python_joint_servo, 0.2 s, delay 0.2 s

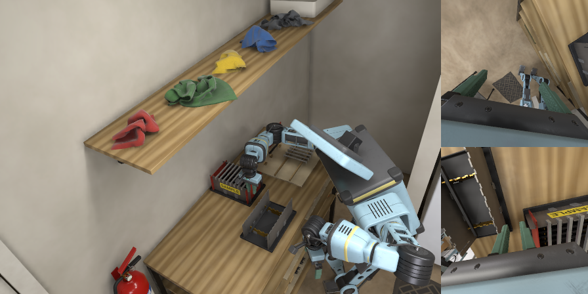R joints 113 43 -81 100 -90 97 8, 513 -215 979, 0 0 -100, 76 -65 0, 23. L joints 8 122 32 127 121 -81 48, 365 318 1085, 0 0 -100, 0 -100 0, 110. Torso joints 421. Base. Camera 643 1025 2275, 0 -79 -62, -98 11 -14
right.servo_j([1.972, 0.743, -1.422, 1.749, -1.573, 1.701, 0.142])
right.gripper.move(0.023)
left.servo_j([0.139, 2.127, 0.551, 2.211, 2.112, -1.407, 0.831])
left.gripper.move(0.110)
torso.move(0.421)
base.move(0.000, 0.000, 0.000)

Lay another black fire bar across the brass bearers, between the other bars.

right.servo_j([1.969, 0.987, -1.426, 1.795, -1.564, 1.693, -0.056])
left.servo_j([0.137, 2.127, 0.549, 2.212, 2.110, -1.405, 0.832])
torso.move(0.422)
base.move(0.000, 0.000, 0.001)
